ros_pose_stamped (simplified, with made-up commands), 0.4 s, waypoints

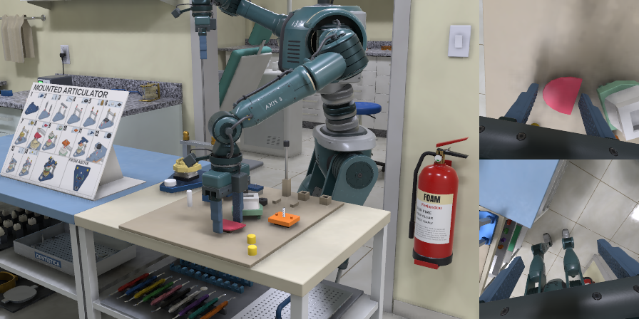R 398 -124 1191, 0 0 -100, 0 -100 0, 110. L 365 599 888, -1 0 -100, -64 -77 1, 61. Base. Camera 416 1707 1332, -7 -96 -26, -100 8 -2
right_pose: {position: {x: 0.3978, y: -0.1237, z: 1.1911}, orientation: {x: -1.000, y: 0.000, z: 0.000, w: 0.000}}
right_gripper: {position: 0.1100}
left_pose: {position: {x: 0.3647, y: 0.5987, z: 0.8881}, orientation: {x: 0.940, y: -0.341, z: -0.004, w: 0.002}}
left_gripper: {position: 0.0612}
base: {forward: 0.0000, left: 0.0000, turn_left: 0.000}

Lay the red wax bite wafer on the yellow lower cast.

right_pose: {position: {x: 0.3977, y: -0.1237, z: 1.1912}, orientation: {x: -1.000, y: 0.000, z: 0.000, w: 0.000}}
left_pose: {position: {x: 0.3649, y: 0.5987, z: 0.8879}, orientation: {x: 0.940, y: -0.341, z: -0.003, w: 0.001}}
left_gripper: {position: 0.0582}
base: {forward: -0.0001, left: 0.0000, turn_left: 0.000}
